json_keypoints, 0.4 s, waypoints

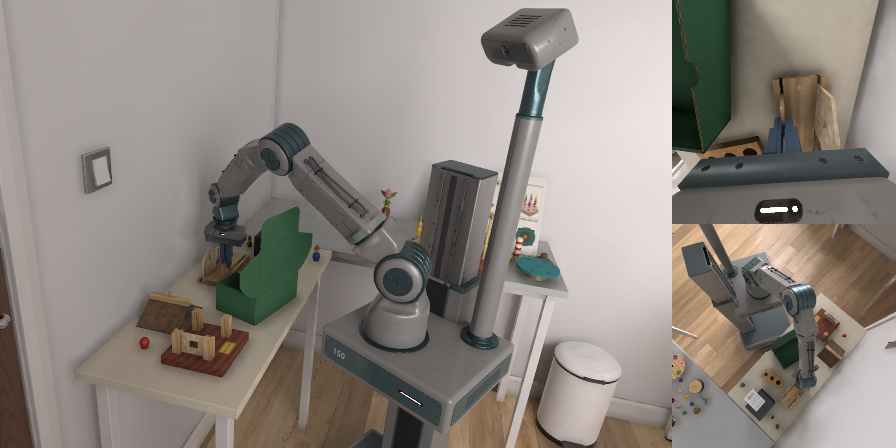R 101 -587 58, -9 -5 -100, 50 -87 0, 3. Base. Camera 953 546 758, -71 -60 -37, -67 74 9
{"arm": {"points": [111.6, -581.2, 177.5, 95.7, -577.0, 58.0, 107.0, -596.8, 58.0]}, "base": [0.0, 0.0, 0.000]}

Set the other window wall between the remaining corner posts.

{"arm": {"points": [141.1, -544.2, 252.9, 124.8, -546.2, 133.6, 139.9, -559.5, 133.4]}}
